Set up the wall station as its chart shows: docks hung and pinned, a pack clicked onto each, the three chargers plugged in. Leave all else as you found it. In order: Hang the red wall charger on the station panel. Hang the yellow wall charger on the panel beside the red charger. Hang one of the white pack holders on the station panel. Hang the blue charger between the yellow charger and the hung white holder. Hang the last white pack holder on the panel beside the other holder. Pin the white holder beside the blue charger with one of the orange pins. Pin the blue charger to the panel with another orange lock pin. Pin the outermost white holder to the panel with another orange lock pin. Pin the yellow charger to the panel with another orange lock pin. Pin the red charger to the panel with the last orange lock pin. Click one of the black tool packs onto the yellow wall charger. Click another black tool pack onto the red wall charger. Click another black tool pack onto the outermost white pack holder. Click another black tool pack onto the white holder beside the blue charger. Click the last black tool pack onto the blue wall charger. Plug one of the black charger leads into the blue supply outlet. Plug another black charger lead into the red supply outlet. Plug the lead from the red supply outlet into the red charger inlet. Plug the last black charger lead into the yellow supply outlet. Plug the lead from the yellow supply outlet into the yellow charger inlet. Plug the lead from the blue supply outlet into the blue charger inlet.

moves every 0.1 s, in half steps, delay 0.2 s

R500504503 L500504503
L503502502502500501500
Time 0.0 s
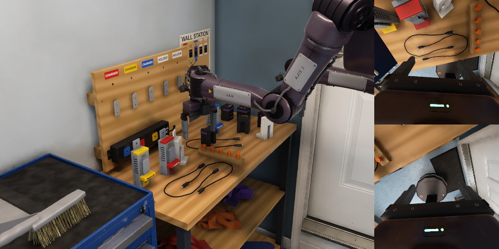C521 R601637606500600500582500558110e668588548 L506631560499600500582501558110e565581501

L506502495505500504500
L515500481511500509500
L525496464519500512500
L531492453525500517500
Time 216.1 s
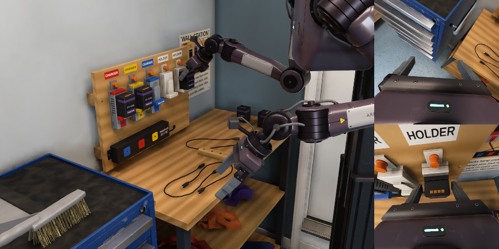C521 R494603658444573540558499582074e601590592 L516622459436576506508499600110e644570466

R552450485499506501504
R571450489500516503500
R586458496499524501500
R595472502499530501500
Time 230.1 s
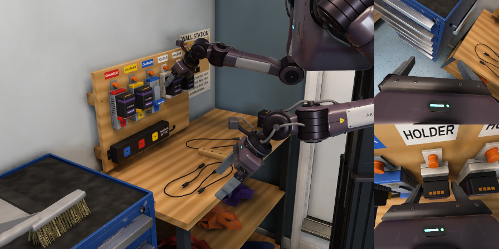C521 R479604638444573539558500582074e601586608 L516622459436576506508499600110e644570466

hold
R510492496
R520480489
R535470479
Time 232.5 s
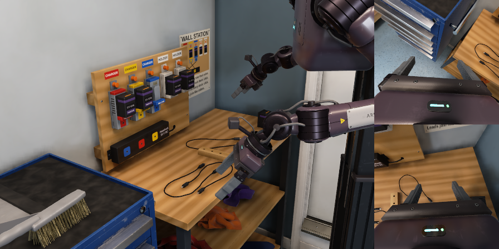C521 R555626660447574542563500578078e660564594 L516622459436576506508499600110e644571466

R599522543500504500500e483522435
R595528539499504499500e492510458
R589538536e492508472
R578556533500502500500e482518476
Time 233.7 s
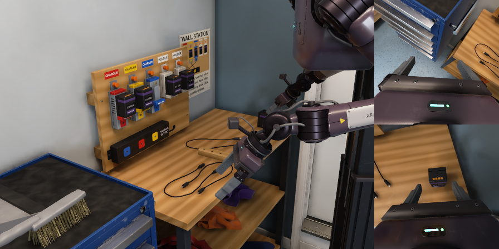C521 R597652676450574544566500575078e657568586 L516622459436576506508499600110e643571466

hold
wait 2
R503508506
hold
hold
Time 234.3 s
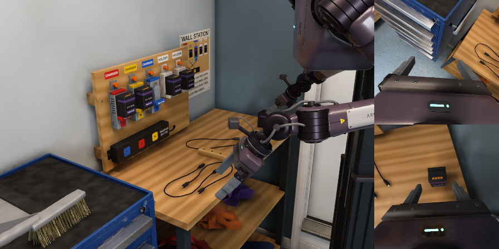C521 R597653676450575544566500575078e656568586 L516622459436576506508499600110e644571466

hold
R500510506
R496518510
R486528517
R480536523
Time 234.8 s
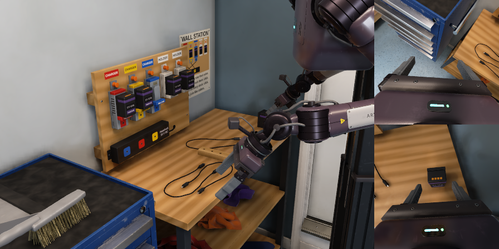C521 R596654677450574544566500575078e656568587 L516622459436576506508499600110e644571466

R477540528
R479542527
R480536523
R484530518
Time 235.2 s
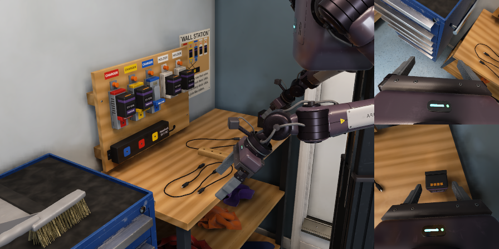C521 R591661682450574544566500575078e651572592 L516622459436576506508499600110e643571466

R490524513
R496516510
R500510506
hold
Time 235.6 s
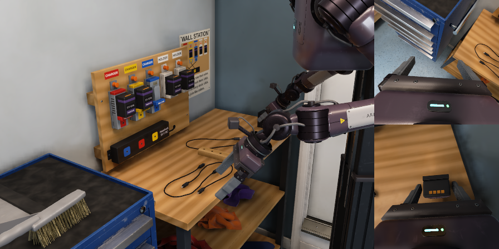C521 R588666685450574544566500575078e647575597 L516622459436576506508499600110e644571466

R503506503499500501460
R503506503499500501460
R503506503500500500460
R503506503500498500460
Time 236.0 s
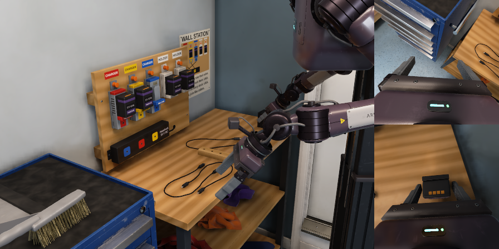C521 R588666685450574544566501575078e646575598 L516622459436576506508499600110e644571466

R501506501500498500460
R503506503500500500490
R503506503500500500490
R503506503500500500490
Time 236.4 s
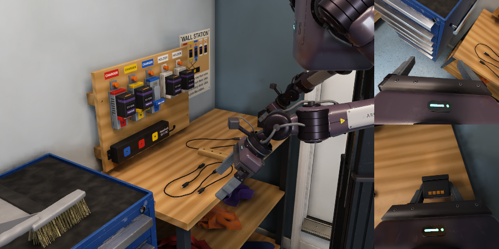C521 R588666685450574544566501575056e646575598 L516622459436576506508499600110e644571466

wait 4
R501488501
R497468500
R482450490
R465442476
R445440462501498501500
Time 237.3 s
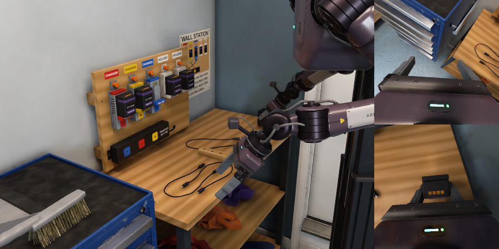C521 R587662685450575544566500575056e648574596 L516622459436576506508499600110e644571466

R432444452501496501500
R429446449
R428444450
R428444450499496501500
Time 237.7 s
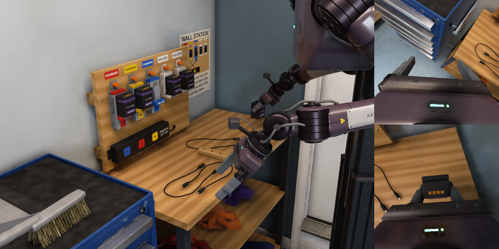C521 R576649676449574544565500576056e651573588 L516622459436576506508499600110e644571466

R428444450
R429446449501496501500
R429444449
R428442450
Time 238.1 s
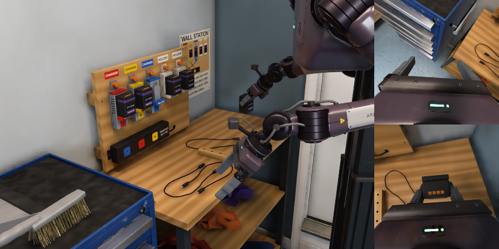C521 R560637664449575542564501577056e650574581 L516622459436576506508499600110e644571466

R428442453500498500500
R431442456501496501500
R429440457
R429438457e469522539
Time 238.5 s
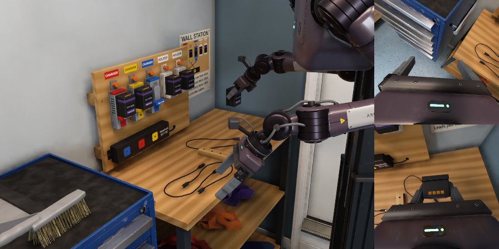C521 R543624652448575542563500577056e646576577 L516622459436576506508499600110e644570466

R429440457e471522573
R429442457499496501500e467518612
R429442454e454512658
R428444453499496501500e431500698
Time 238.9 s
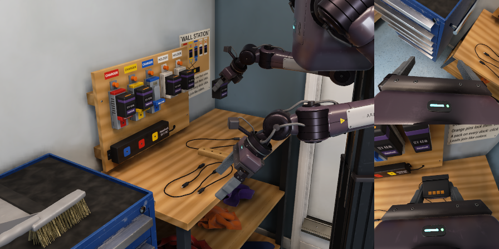C521 R527611641448574542562499578056e640580580 L516622459436576506508499600110e644571466

R428448450499496501500
R425454459499496501500
R424460466
R415462469499498501500
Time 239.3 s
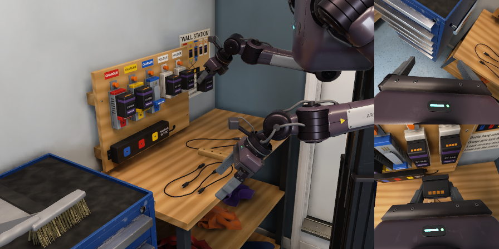C521 R510598627446574540560500580056e630582606 L516622459436576506508499600110e644570466

R410468471500496500500
R407476471
R411482476
R424486483500498503500
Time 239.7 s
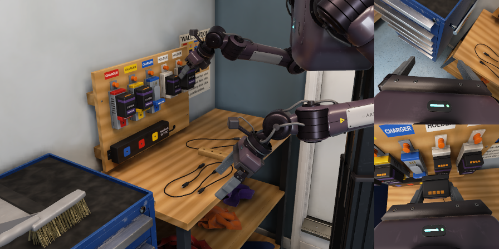C521 R491591619446575539559500581056e606580623 L516622459436576506508499600110e644570466

R442488487
R463492491497498503500
R480494494
R492498497499498501500
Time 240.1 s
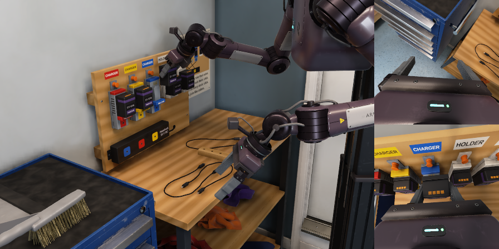C521 R474588615446574540558499581056e588579622 L516622459436576506508499600110e644570466

hold
hold
hold
R499504507499500501500
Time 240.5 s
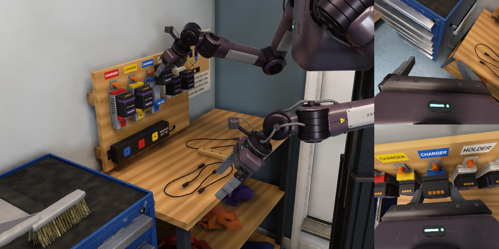C521 R471587613445574539557500582056e585579620 L516622459436576506508499600110e644570466

R491504511
R484506515
R482510515499498501500
R489518511
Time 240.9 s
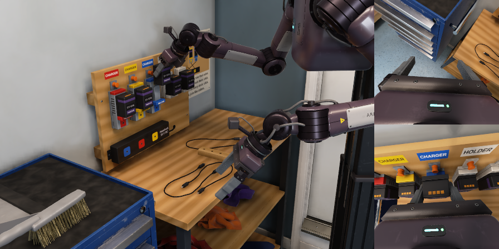C521 R469588615445574539558500582056e585579619 L516622459436576506508499600110e644570466

R496524507
R501532504
R501544504499500501500
R501558504
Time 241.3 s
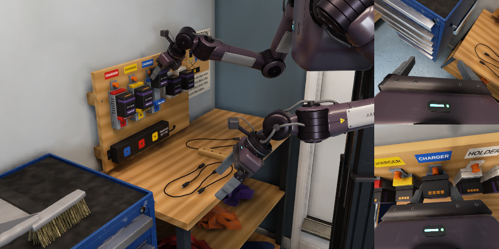C521 R466592617445574538557500582056e584581616 L516622459436576506508499600110e644570466

R500568503
R500566503
R501552504
R501534504
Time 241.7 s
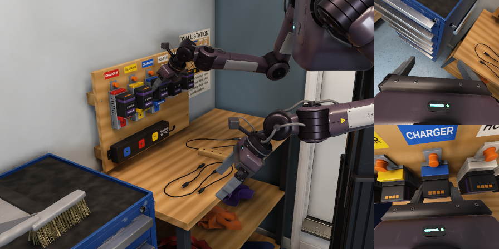C521 R466605617445574538557501582056e587582613 L516622459436576506508499600110e644570466

R501534504
hold
hold
R503522503
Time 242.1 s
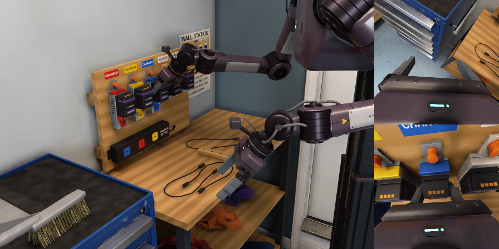C521 R466606617444573539557501582056e587582613 L517622459435576506508499600110e644570466

R503510503496500499500
R504500501497500500500
R504490501
R504488501
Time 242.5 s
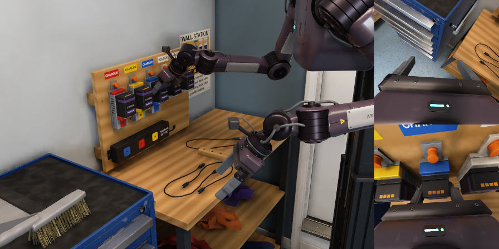C521 R466606617444573539557500582056e587582614 L516622459436576506508499600110e644571466

hold
hold
hold
R503490503499500501518
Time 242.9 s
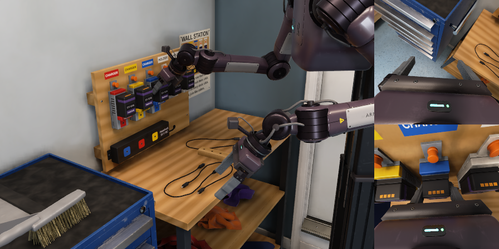C521 R466606617444573539557500582056e588583614 L516622459436576506508499600110e644570466

hold
hold
hold
hold
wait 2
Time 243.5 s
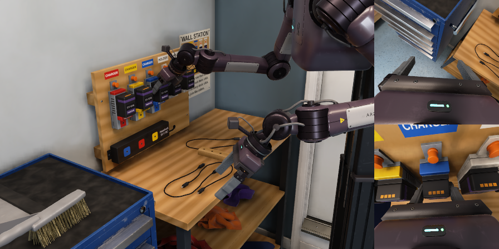C521 R466604617443573538557501582064e588582614 L516622459436576506508499600110e644570466

hold
hold
hold
hold
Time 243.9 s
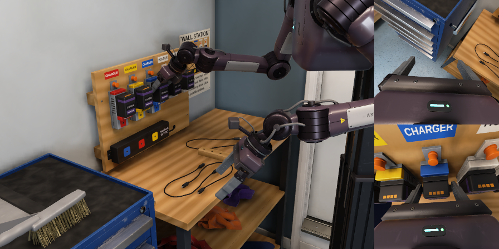C521 R466604617444573539557501582074e588582614 L516622459436576506508499600110e644570466

hold
R504504501
hold
R504502501
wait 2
R504504501
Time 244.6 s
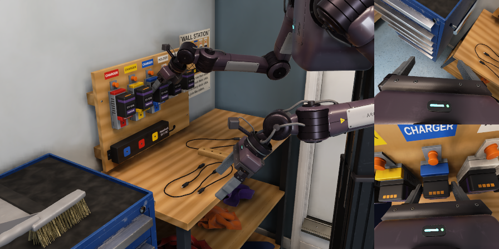C521 R466604617444573539557501582074e588582614 L516622459436576506508499600110e644570466

hold
E508500
E532500
E565500
E595500
E610500
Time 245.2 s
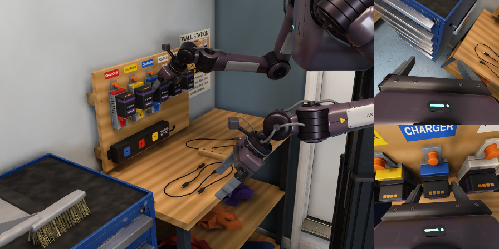C521 R466604617444573539557501582074e588582614 L516622459436576506508499600110e644570466

E606500
E583500
hold
hold
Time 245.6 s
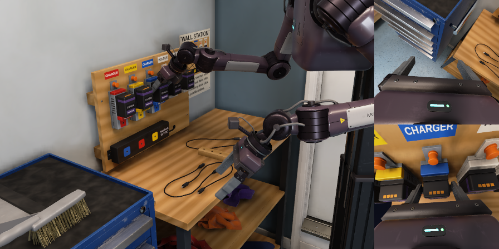C521 R466604617444573539557501582074e588582614 L516622459436576506508499600110e644570466

hold
hold
hold
hold
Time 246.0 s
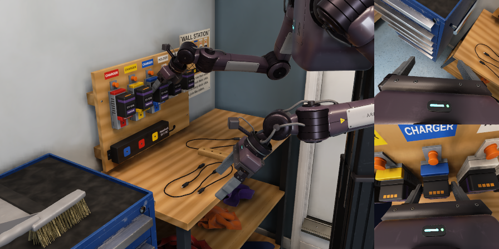C521 R466604617444573539557501582074e588582614 L516622459436576506508499600110e644570466

hold
R510494497 L505504507500500500460
R519484491 L505504507500500500460
R534474485500498500500 L505504507500500500460
R548470481500496500500
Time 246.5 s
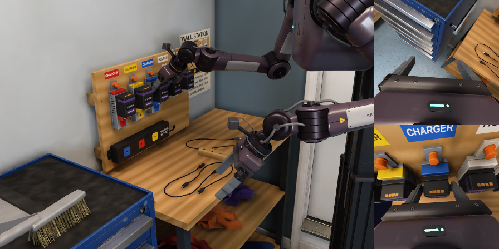C521 R467603616444573538557501582074e588582615 L516622459436576506508499600110e644570466

R564480483498490498500 L507504507500500502460
R578500483497482496500 L507504509500500502460
R587520484497476496500 L507504509500502500460
R591532485498472498500 L505504507498502500464
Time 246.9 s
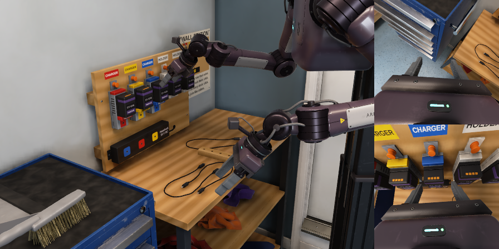C521 R478597612442573535552500585074e595581619 L516622459435576506507498600066e644570466

R589540488498472498500
R583544490498474498500 L505506505500500500500
R580550493500476498500e564492435
R576556495500476498500e554482456 L503504508
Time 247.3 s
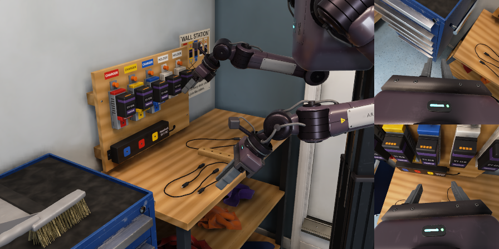C521 R498604609438575523534499594074e621586602 L516622459435576506508499600023e644570466

R570558498498476498500e545480476
R565554501498480498500e534482495
R557546502500484498500e525486507
R544538500500486498500e516492510
